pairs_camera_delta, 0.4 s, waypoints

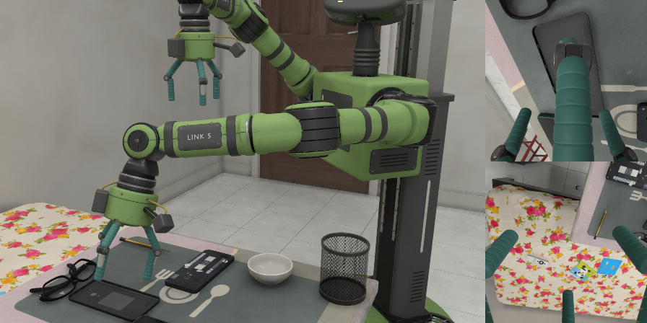R -99 -130 1004, 0 96 27, 30 26 -92, 102. L -217 190 790, -23 97 -1, 23 7 97, 94. Camera 446, 0 -96 -27

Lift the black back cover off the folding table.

R: position x=+0 y=+0 z=+0 | L: position x=+3 y=+6 z=-9 rotation rx=+25.0 ry=-13.1 rz=+0.6 grip=+7
